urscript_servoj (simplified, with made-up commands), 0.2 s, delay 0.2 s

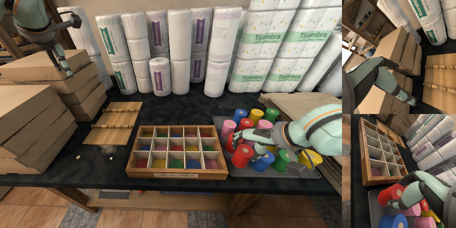R joints 75 73 -52 128 98 -72 46, 461 -126 90, 0 0 -100, 65 76 0, 40, tips 13 13 105, 18 66 105, 3 66 105. L joints 151 93 -118 96 -140 121 -141, 503 452 303, 0 0 -100, -50 -87 0, 81, tips 12 10 103, 18 -89 104, 3 -90 105. Torso joints 175. Base. Head 14 29. Camera 195 22 449, 73 21 -65, 24 -97 -5
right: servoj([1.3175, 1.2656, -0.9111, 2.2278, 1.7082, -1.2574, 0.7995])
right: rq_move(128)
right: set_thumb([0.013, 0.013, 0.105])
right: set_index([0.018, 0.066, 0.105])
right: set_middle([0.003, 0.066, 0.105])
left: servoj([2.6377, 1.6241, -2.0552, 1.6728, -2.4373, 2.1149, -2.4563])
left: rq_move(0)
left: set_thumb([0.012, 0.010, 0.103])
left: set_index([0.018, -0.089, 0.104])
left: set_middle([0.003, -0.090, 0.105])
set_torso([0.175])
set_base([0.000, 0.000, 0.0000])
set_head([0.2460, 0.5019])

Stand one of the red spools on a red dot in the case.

right: servoj([1.5640, 1.1470, -0.9302, 2.1835, 1.8832, -1.3972, 0.9109])
right: rq_move(169)
right: set_thumb([0.013, 0.018, 0.104])
right: set_index([0.018, 0.063, 0.105])
right: set_middle([0.004, 0.062, 0.105])
left: servoj([2.6362, 1.6237, -2.0549, 1.6716, -2.4362, 2.1132, -2.4558])
left: set_thumb([0.012, 0.010, 0.104])
left: set_index([0.018, -0.089, 0.105])
set_base([0.000, 0.000, -0.0004])
